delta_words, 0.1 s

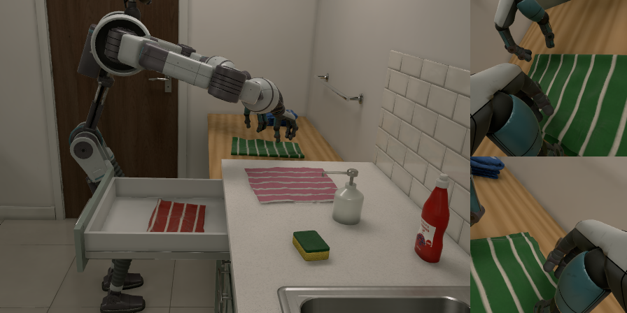R 263 609 2051, 2 99 14, 77 -11 63, 48, tips 21 24 154, 30 92 155, 6 92 155. L 127 609 2213, 1 99 11, -78 -6 62, 48, tips 21 -24 154, 30 -92 155, 6 -92 155. Base. Camera 1503, 2 33 94, 100 -5 0

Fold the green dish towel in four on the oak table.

R left 17 down 8 near 3 tipnear 2 cw 8 tipleft 1t500500500i500500500m500500500 L right 18 down 8 near 2 tipnear 2 ccw 8 tipright 1 open 1t500500500i500500500m500500500 B500500500
